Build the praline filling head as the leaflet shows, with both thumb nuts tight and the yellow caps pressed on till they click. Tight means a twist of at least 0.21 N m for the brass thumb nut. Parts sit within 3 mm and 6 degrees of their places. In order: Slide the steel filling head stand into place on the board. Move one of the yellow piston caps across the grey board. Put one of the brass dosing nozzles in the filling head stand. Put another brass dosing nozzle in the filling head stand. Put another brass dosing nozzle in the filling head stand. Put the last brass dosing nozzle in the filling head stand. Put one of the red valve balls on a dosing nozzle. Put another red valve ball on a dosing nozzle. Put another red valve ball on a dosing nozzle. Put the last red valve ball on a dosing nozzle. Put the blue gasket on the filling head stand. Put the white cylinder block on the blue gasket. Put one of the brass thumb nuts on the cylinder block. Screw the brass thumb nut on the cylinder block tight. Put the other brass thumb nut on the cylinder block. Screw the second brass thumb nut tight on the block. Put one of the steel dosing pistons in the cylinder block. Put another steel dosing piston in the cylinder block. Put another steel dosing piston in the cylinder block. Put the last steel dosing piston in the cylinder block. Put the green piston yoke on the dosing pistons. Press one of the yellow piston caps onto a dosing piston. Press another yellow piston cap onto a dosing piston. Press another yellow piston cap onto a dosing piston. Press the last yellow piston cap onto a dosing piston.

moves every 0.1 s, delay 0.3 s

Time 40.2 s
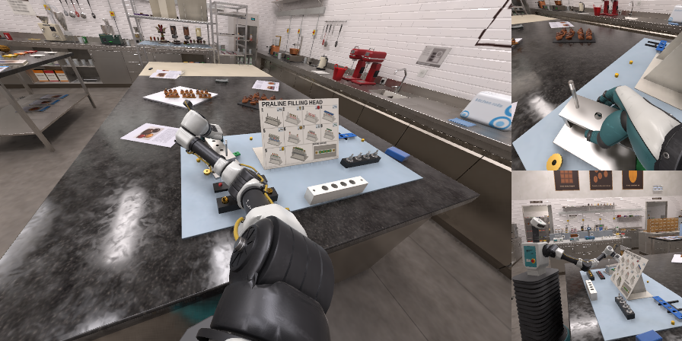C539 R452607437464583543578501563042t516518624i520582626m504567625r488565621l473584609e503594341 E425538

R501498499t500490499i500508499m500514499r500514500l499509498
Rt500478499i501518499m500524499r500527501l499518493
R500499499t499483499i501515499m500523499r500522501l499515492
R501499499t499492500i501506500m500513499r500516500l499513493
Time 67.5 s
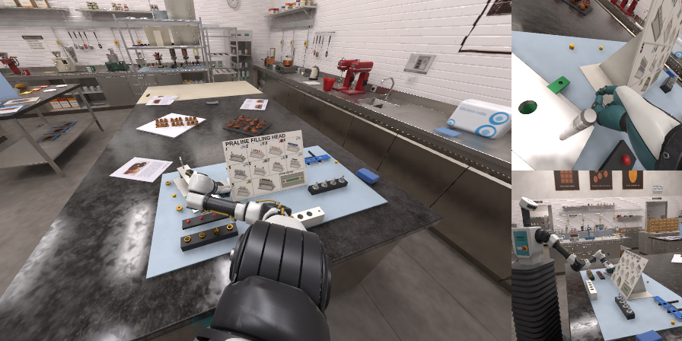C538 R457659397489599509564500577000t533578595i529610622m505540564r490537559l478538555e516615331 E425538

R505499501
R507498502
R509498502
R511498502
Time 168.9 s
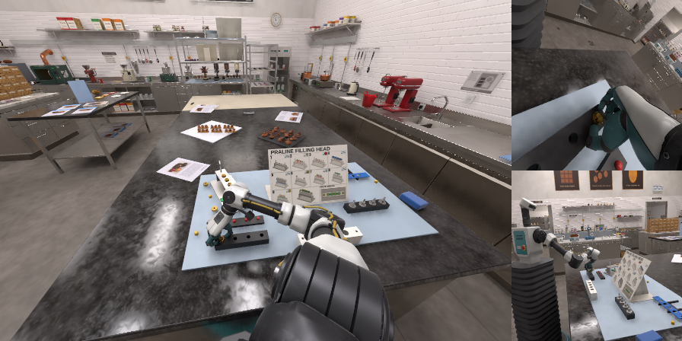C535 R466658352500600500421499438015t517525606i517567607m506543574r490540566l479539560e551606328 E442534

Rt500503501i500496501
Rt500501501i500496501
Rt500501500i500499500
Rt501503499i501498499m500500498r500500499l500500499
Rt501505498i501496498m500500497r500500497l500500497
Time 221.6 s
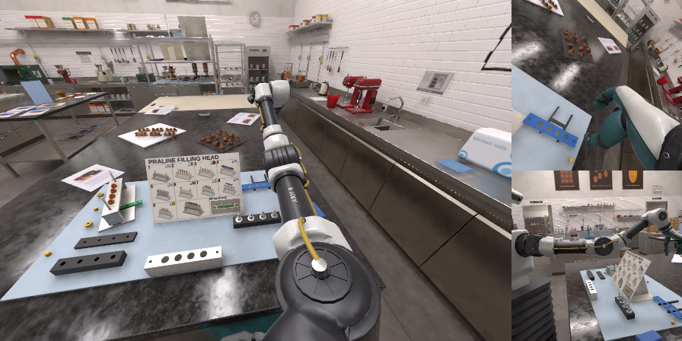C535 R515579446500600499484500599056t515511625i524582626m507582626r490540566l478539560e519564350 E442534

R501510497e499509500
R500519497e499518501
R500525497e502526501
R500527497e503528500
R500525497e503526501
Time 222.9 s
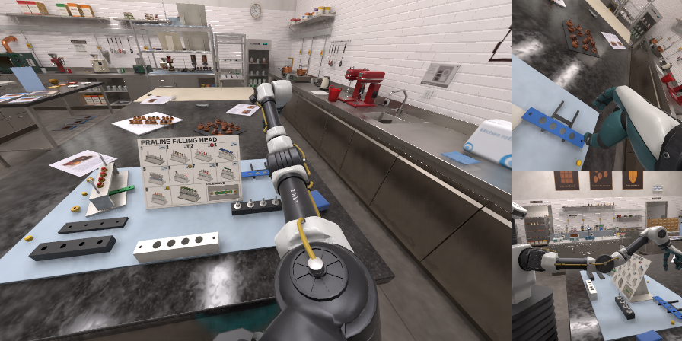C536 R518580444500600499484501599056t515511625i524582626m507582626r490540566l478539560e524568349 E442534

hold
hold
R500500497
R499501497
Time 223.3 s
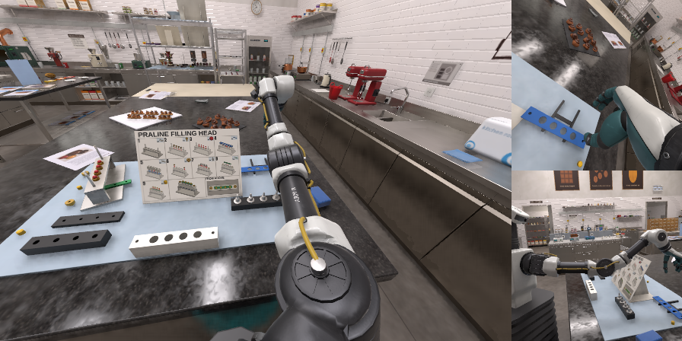C536 R519578444500600500484500599056t515511625i524582626m507582626r490540566l478539560e524565349 E442534

R498508497
R498518496
R498531496
R497540496
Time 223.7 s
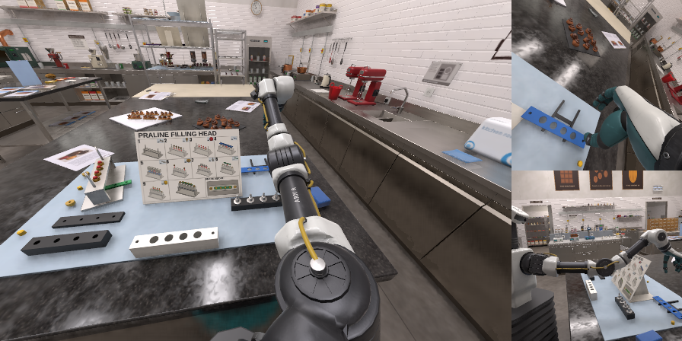C536 R519579444500600500484500599056t515511625i524582626m507582626r490540566l478539560e525567349 E442534

R495548496
R495551495
R495552495500499500500
R495548495
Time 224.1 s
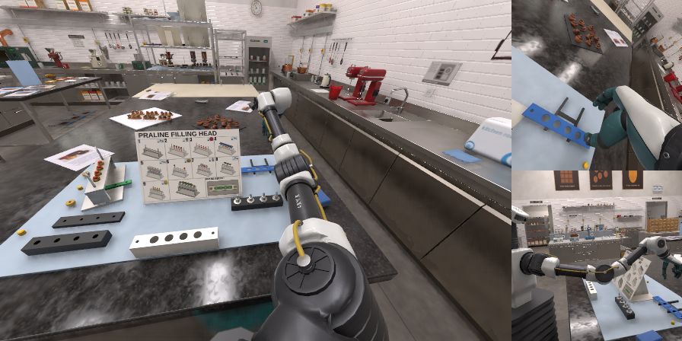C536 R517592443500600500484501599056t515511625i524582626m507582626r490540566l478539560e535577346 E442534

R495541496
R496534496
R498524497
R499516497
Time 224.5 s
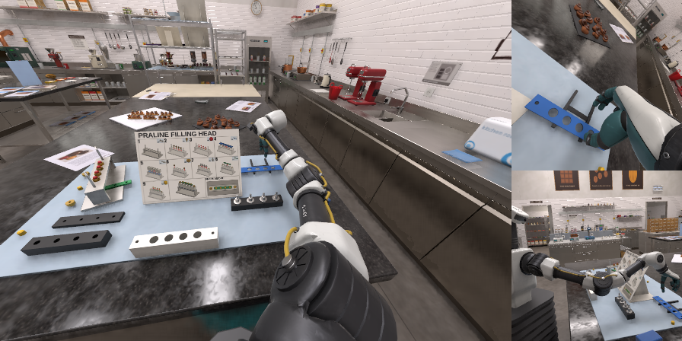C536 R515613442501600499483501599056t515511625i524582626m507582626r490540566l478539560e542583342 E442534

R500507497
hold
hold
hold
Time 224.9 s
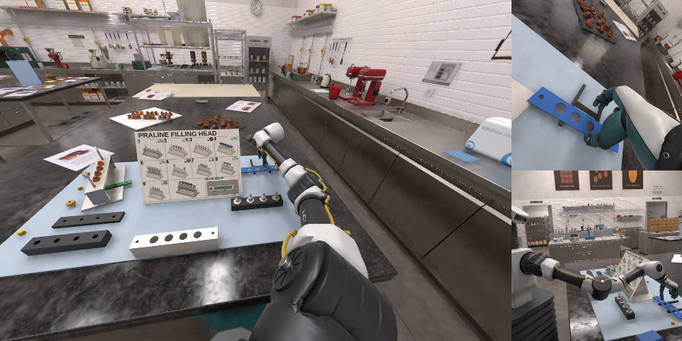C536 R514623442500600499483501599056t515511625i524582626m507582626r490540566l478539560e542586341 E442534

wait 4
R498510498501500501500
R496522499
R497527498
R498521499t500505500i500495500m500495500
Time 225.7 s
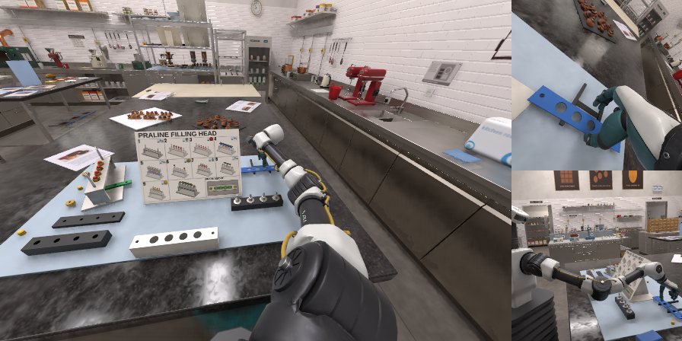C536 R514623442500600500483500599056t515511625i524582626m507582626r490540566l478539560e543587341 E442534

R500512498
R500505497t500505500i500495500m500495500
R501500497t500504500i500494500m500494500
Rt500504500i500494500m500494500
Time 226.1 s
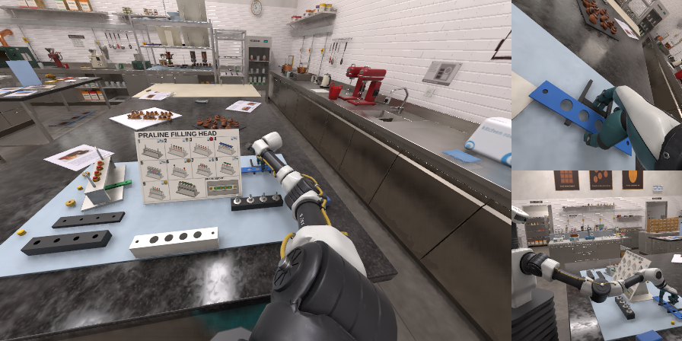C536 R513632442500600500483500599054t515512625i524581626m507581626r490540566l478539560e540590340 E442534

Rt500504500i500494500m500494500
R500498498i499498499m500498499
Rt501511498i499496499m500496498r500501498l501500498
Rt501518496i499493498m499494497r500500497
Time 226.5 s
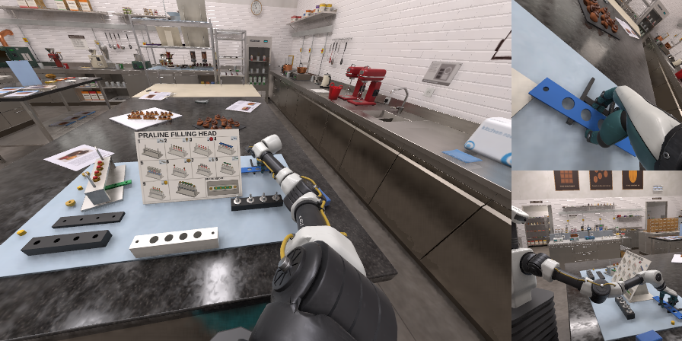C536 R513634442499600500483500599042t515517625i524574626m507574626r490540566l478539560e540591340 E442534

Rt501519496i499492498m499493498r500500497l501501497
Ri499490498m500491498r500500497
Rr500500497l501500498
Rr500500497l500500498
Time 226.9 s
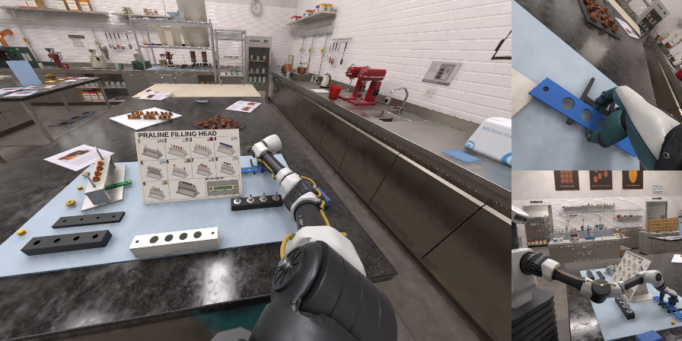C536 R513634442499600500483500599039t515519624i524573625m506573625r490540564l479539558e540591340 E442534

Rr500500497l500500498
R500493498
R500484498r500501497l500501498
R501471498
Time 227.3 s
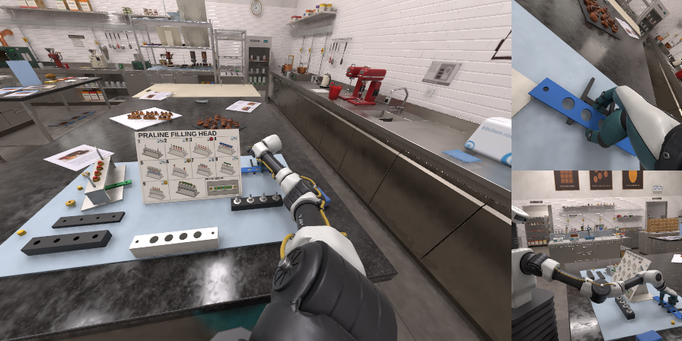C536 R513634442499600500483500599039t515519624i524573625m507573625r490540560l479540555e540591340 E442534

R501460497
R501450497m499491497r499501499l500501498
R500444496500501500500
R500442496
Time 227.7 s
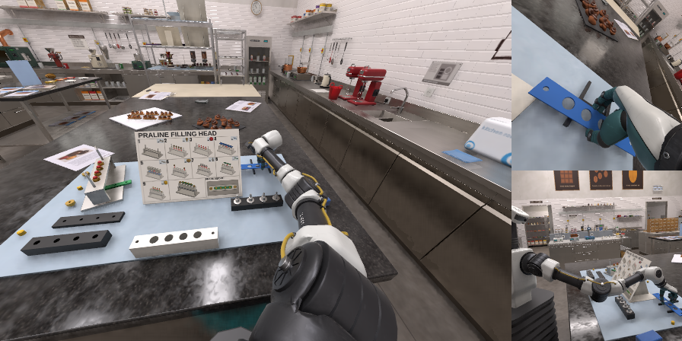C536 R513625442500600500483500599039t515519624i524573625m507573625r490541557l479541552e542588341 E442534

R500442496501501500500r500502499
R501441497501502500500
R501441496501503500500
R499441496501503500500
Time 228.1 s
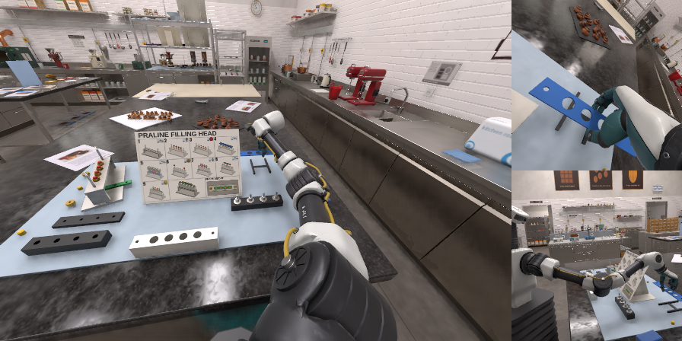C536 R513603442499600501484499599039t515519624i524573625m506573625r490542556l478542551e540581344 E442534

R499442495501503500500
R499441495502504500500
R500441494502505500500
R500441493503506500500
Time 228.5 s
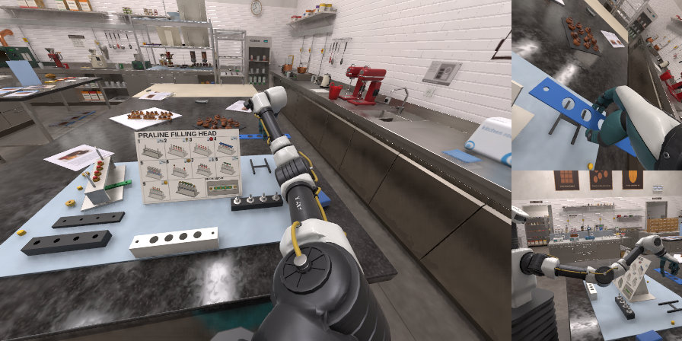C536 R513580442499600502488498599039t515519624i523573625m506573625r490543556l478542551e528573348 E442534

R500441492504508500500
R500442491505511499500
R499444490505513499500
R498451489506515499500
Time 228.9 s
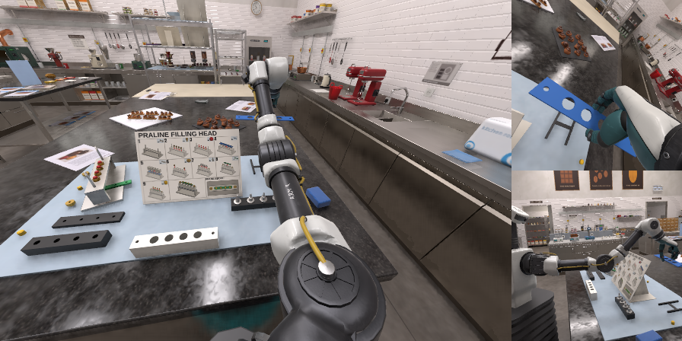C536 R513557440499600506497494600039t515519624i523573625m506573625r490543556l478542551e514558349 E442534

R498459488507517499500
R499472488508518498500
R499482488508519498500
R498492488507519497500
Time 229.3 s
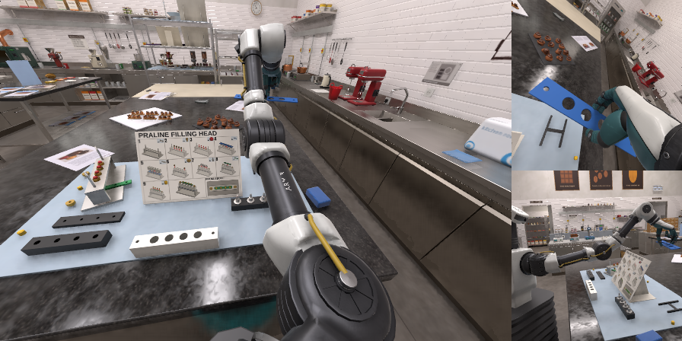C536 R513538437502599514517486598039t515519624i523573625m506573625r490543556l478542551e505545347 E442534

R498496488507518497500
R497498488507518497500
R498498488507518496500
R498498488506518496500
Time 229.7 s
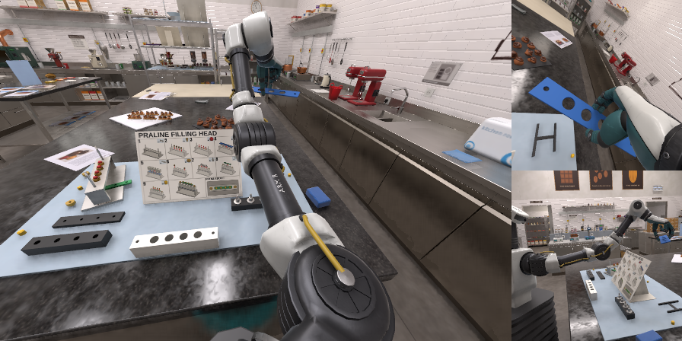C536 R512533433510597522540476588039t515519624i523573625m506573625r490543556l478542551e500550346 E442534

R497499488506518496500
R498500489505518495500
R498500491504516495500
R499502492503513496500
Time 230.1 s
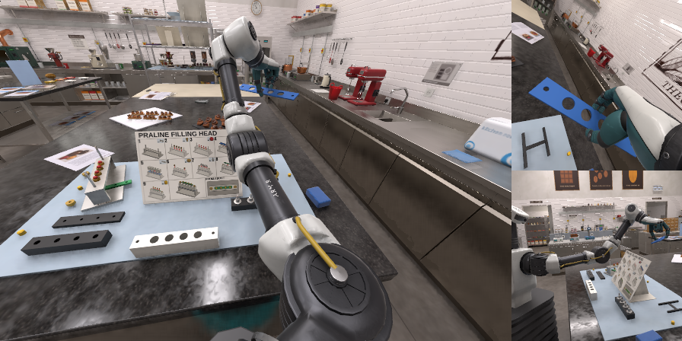C536 R512533430520594527557467575039t515519624i523573625m506573625r490543556l478542551e497554345 E442534

R499506493503509497500
R500508495502505498500
hold
R501499498500501500500
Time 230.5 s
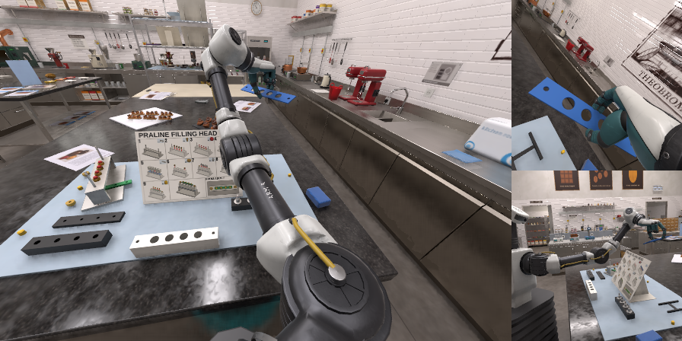C536 R511535427531591527569458559039t515519624i523573625m506573625r490543556l478542551e493557344 E442534

hold
hold
hold
B502502500
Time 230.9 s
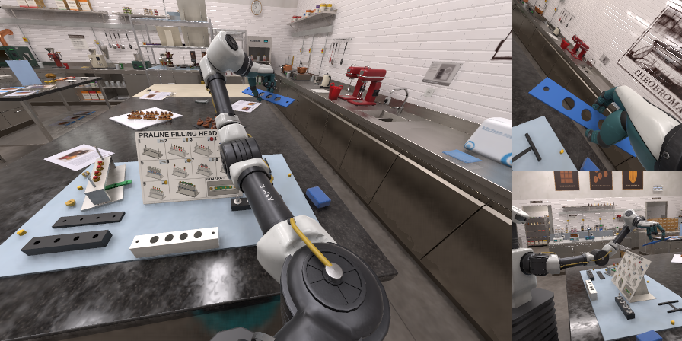C536 R511536427533590527570457557039t515519624i523573625m506573625r490543556l478542551e493558344 E442534

B505505500
B509509500
R497498497500500500500 B514512500
B518516500
B522519500
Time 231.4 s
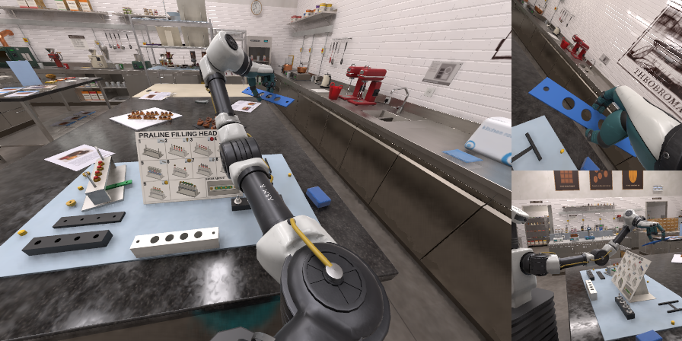C536 R511536427533591527570458557039t515519624i523573625m506573625r490543556l478542551e491558344 E442534

B525522500
B529526500
B532529500
B535532501
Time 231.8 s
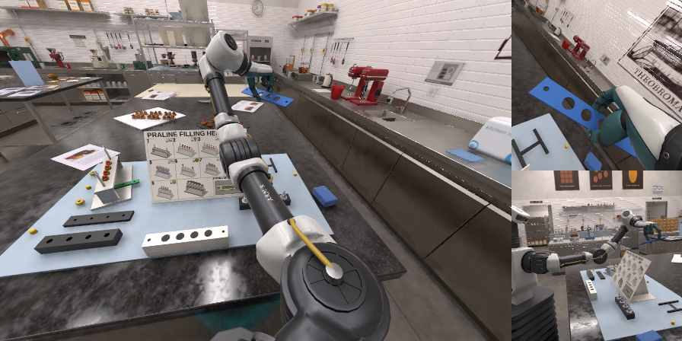C536 R511536426533591527570458557039t515519624i523573625m506573625r490543556l478542551e491558344 E442534

B539535501
B541537500
B544540500
B546542500
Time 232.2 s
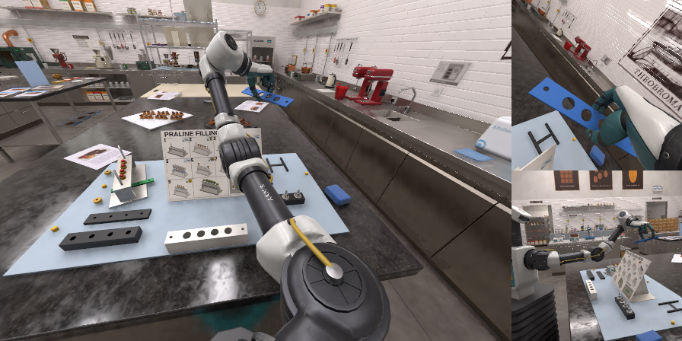C536 R511536426533591527570458557039t515519624i523573625m506573625r490543556l478542551e489558343 E442534

B548543501
B549544500
B550546500
B552547500
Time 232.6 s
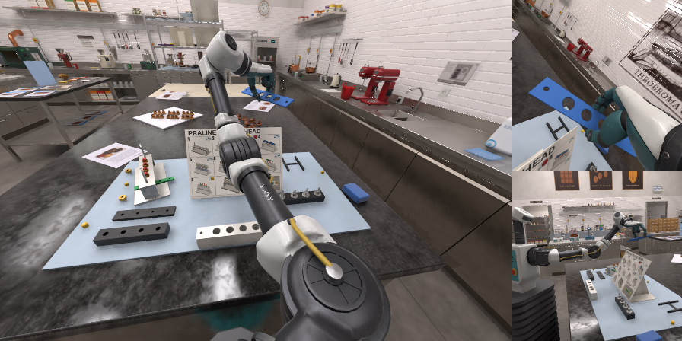C536 R511536427533591527570458557039t515519624i523573625m506573625r490543556l478542551e489558343 E442534

B553548501
B553548501
B554549500
B553547500
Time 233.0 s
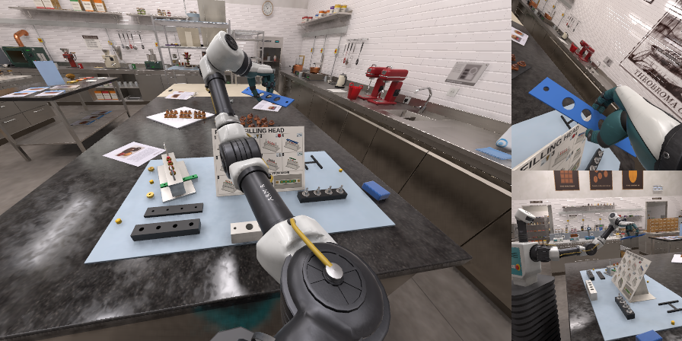C536 R511536427533591527570458557039t515519624i523573625m506573625r490543556l478542551e493558344 E442534

B553547500
B552547501
B551547501
Rt500518496 B549544500
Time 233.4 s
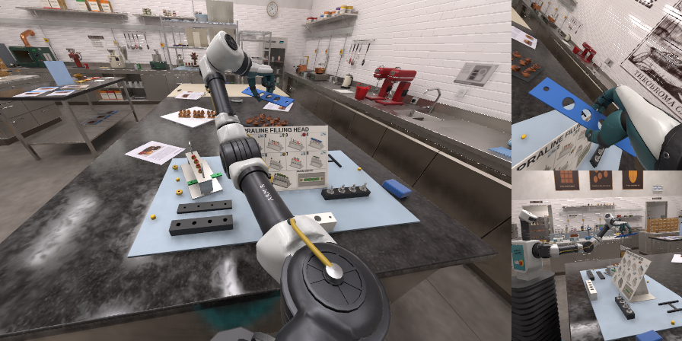C536 R511536427533591527570457557039t515519624i523573625m506573625r490543556l478542551e490558344 E442534

B548543500
B546541500
B544540500
B541537500
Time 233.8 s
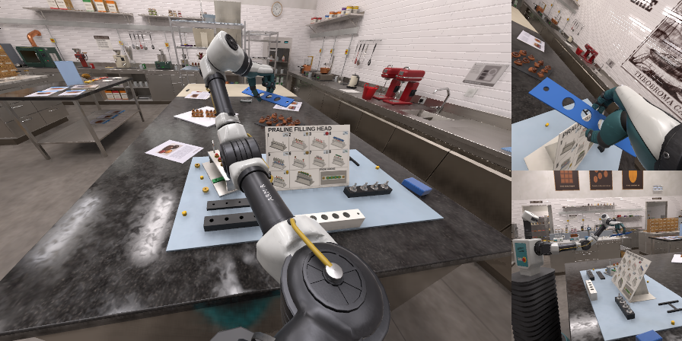C536 R511536427533591527570457557039t515519624i523573625m506573625r490543556l478542551e493558344 E442534

B538535501
B535532501
B532529500
B529526500
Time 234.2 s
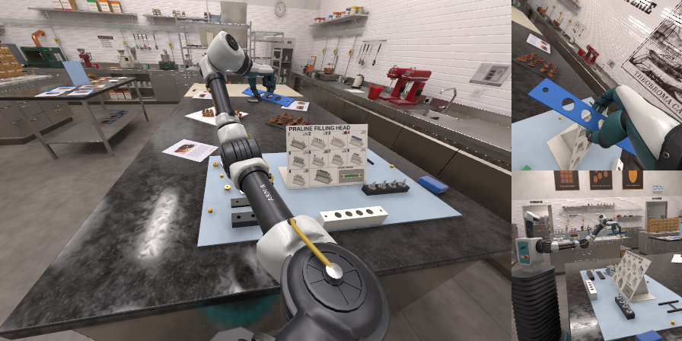C536 R512536427533591527570457557039t514519624i523572625m506573625r490543556l478542551e491558344 E442534

B526523500
B521519500
B517515500
B514512500
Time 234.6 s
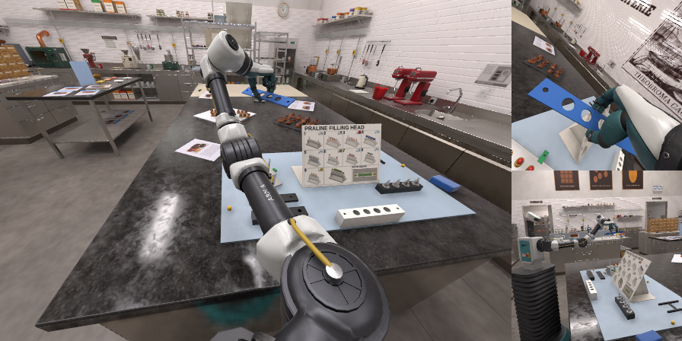C536 R512536427533591527570458557039t514519624i523572625m506573625r490543556l478542551e494558344 E442534

B510509500
R501498498 B506506500
Rt502518497i500491499
hold
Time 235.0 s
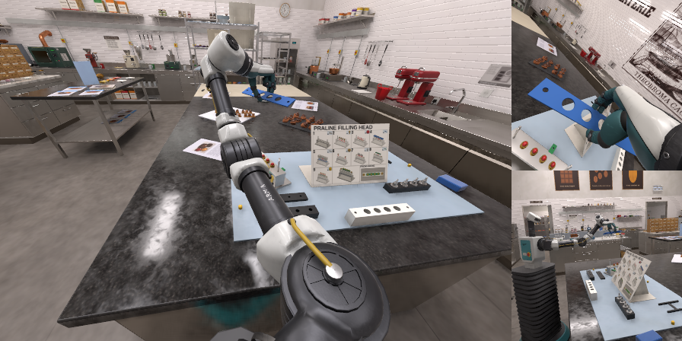C536 R512536427533591527570458557039t514519624i523572625m506573625r490543556l478542551e494558344 E442534

hold
hold
Rt503519496m500492498
hold
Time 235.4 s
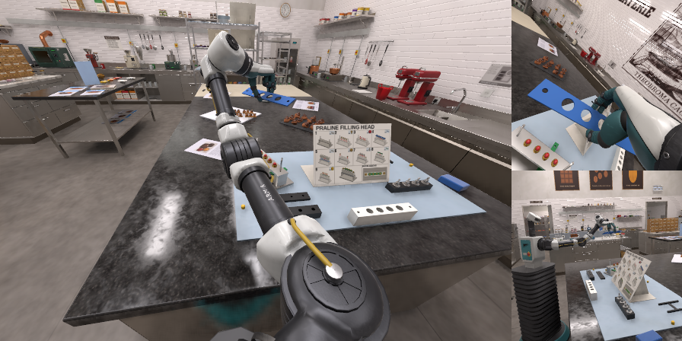C536 R512536427533591527570458557039t514519624i524572626m506573625r490543556l478542551e494558344 E442534

hold
hold
hold
R503503500499501502500
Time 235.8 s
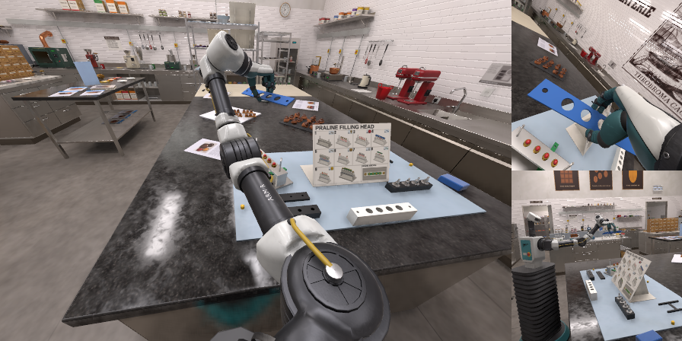C536 R511536427533591527570458557039t515519624i524572626m507573625r490543556l478542551e493558344 E442534

R505509502497502504500
R509521505495504507500
R511532506493504509500
R513542507492505510500
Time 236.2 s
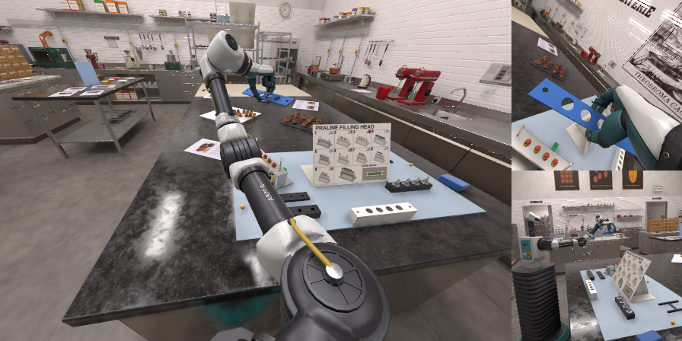C536 R512538427531591526572459557039t515519624i524572626m507573625r490543556l478542551e494558344 E442534

R514547508493505510500
R513548508493505510500
R512548507493505510500
R512548506494505510500
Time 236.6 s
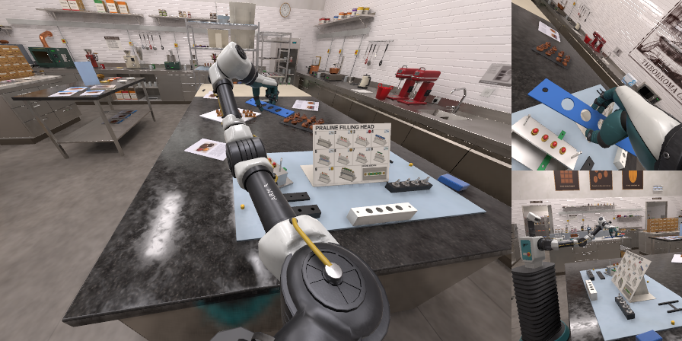C536 R516552430521597515579474555039t515519624i524572626m507573625r490543556l478542551e499561346 E442534

R512548505495505509500
R510544504496504508500
R508538503496503507500
R506530501497502505500
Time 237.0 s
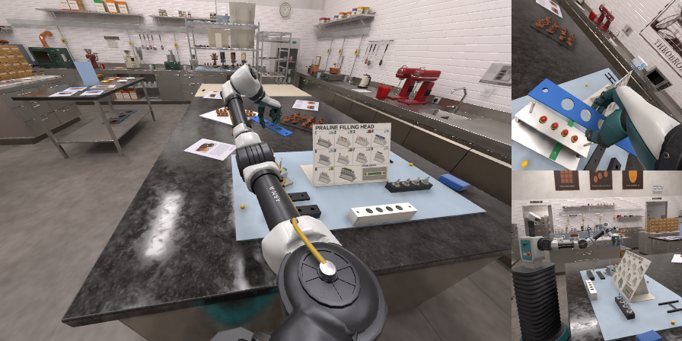C536 R519570433510599506585488552039t515519624i524572626m507573625r490543556l478542551e503564347 E442534

R504522500499501503500
R502511498
hold
R500497497500500500500
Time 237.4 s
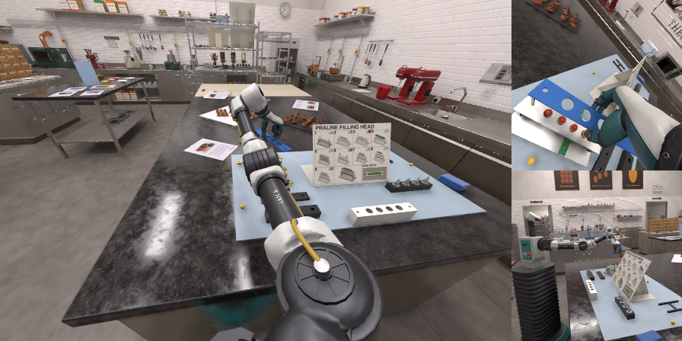C536 R522587435500600500588500548039t515519624i524573626m507573625r490543556l478542551e508568347 E442534

hold
R500498497
B502497500
B506491501
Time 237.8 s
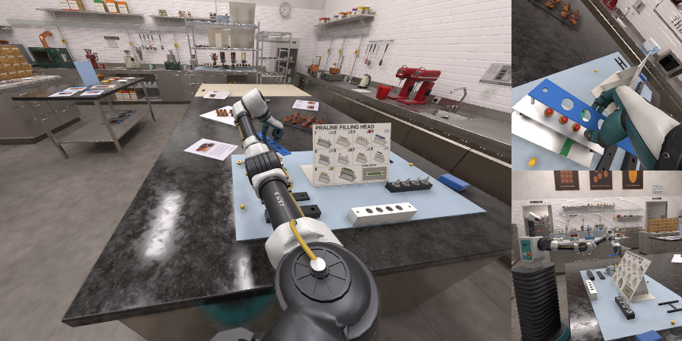C536 R522590435499600500588500548039t515519624i524573626m507573625r490543556l478542551e509570347 E442534

B510485502
B509487502
hold
hold
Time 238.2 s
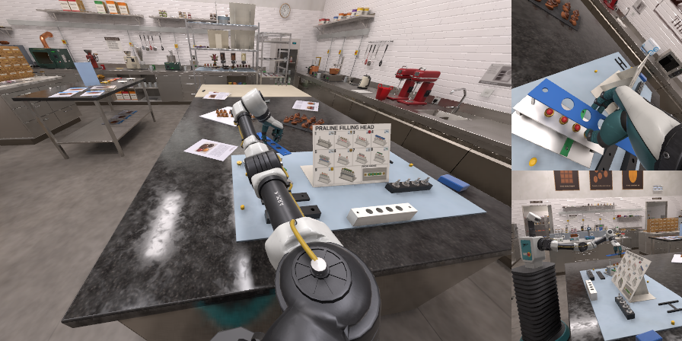C536 R522590436499600500588500548039t515519624i524573626m507573625r490543556l478542551e508570350 E442534

hold
hold
hold
hold
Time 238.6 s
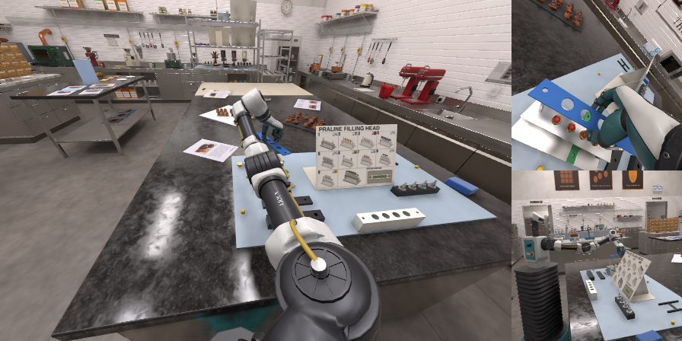C536 R522590435500600500588500548039t515519624i524573626m507573625r490543556l478542551e509570346 E442534

hold
hold
hold
Ri498490498
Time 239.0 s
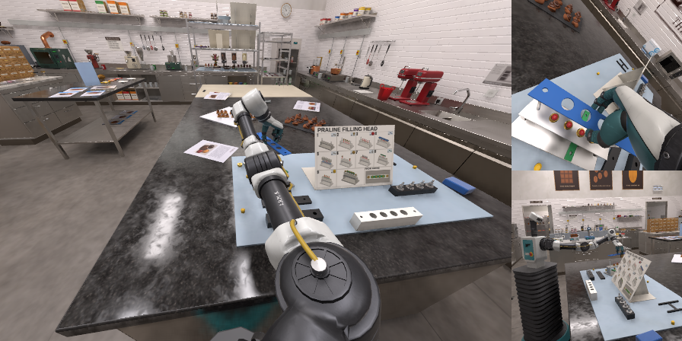C536 R522590436499600500588500548039t515519624i524573626m507573625r490543556l478542551e509570347 E442534

R500498496
R498502495
R496506493
R497508493
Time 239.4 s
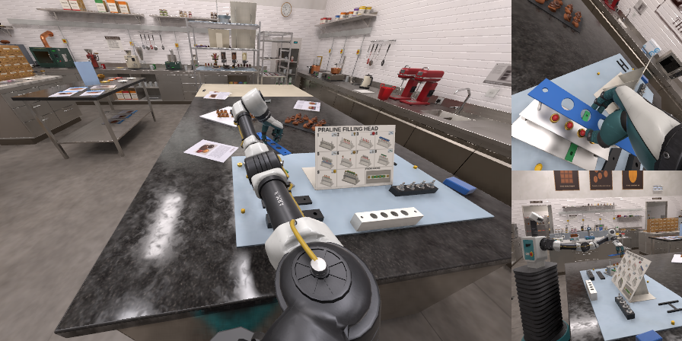C536 R522590435500600500588500548039t515519624i524573626m507573625r490543556l478542551e509570347 E442534

R500507495
R501504496
hold
hold
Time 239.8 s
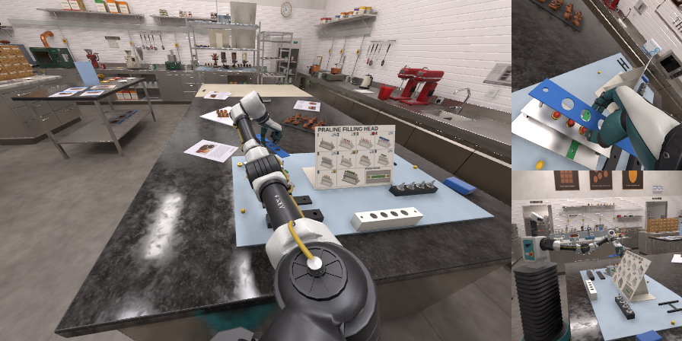C536 R521593434500600500588500548039t515519624i524573626m507573625r490543556l478542551e510575347 E442534

hold
R500499499500499498500
R499501500500499497500
R499502500
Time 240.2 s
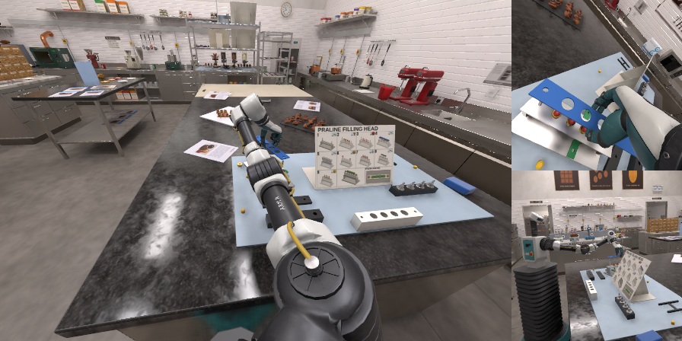C536 R521594434500600500588500548039t515519624i524573626m507573625r490543556l478542551e511575346 E442534

R500501498
R501500497
R501500497
hold
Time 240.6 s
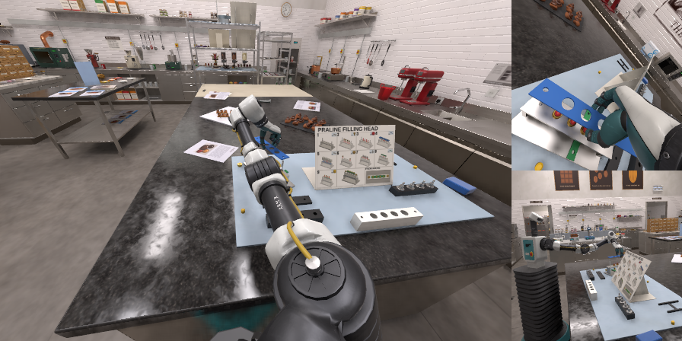C536 R521595434502600500587498549039t515519624i524573626m507573625r490543556l478542551e509575346 E442534

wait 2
R501499498
R501500498
R500501497500499501500
R500501497
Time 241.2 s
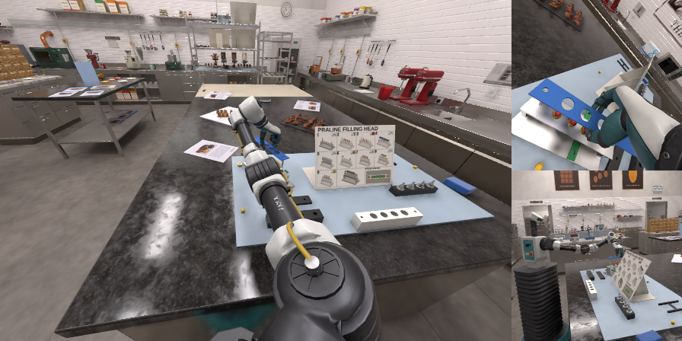C536 R521596434502600500587498549039t515519624i524573626m507573625r490543556l478542551e510576346 E442534

hold
R500499497
hold
R501498497
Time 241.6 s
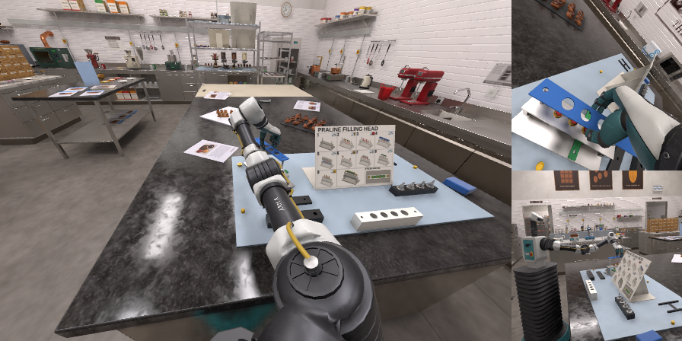C536 R521597434501600500587499549039t515519624i524573626m507573625r490543556l478542551e510577346 E442534

hold
R502498497500501500500
hold
R501498498500501500500
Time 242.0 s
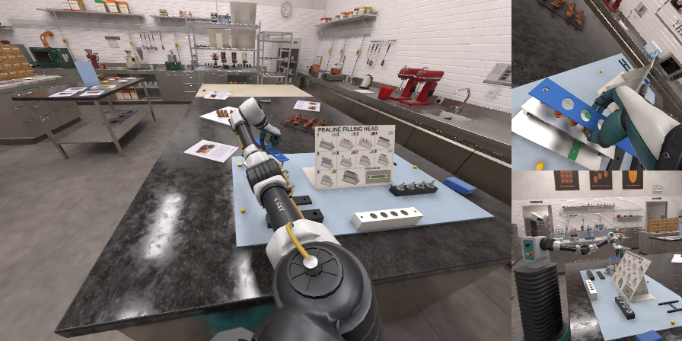C536 R521598434501600500587499549039t515519624i524573626m507573625r490543556l478542551e510577346 E442534

R501498499
R501498499500501499500
hold
R500499497500500500500
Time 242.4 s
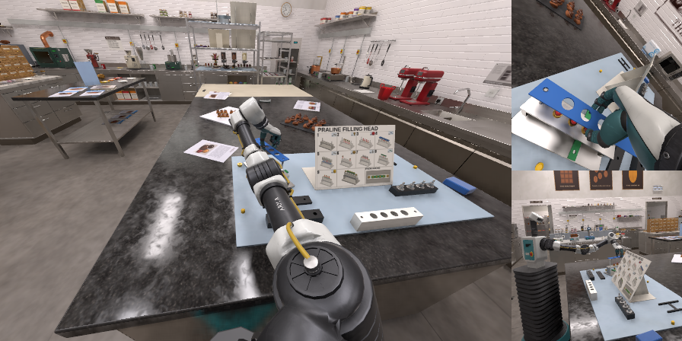C536 R521598434501600500588499548039t515519624i524573626m507573625r490543556l478542551e510576346 E442534

R500498497500499500500
R500498497
R500499497
R500500497
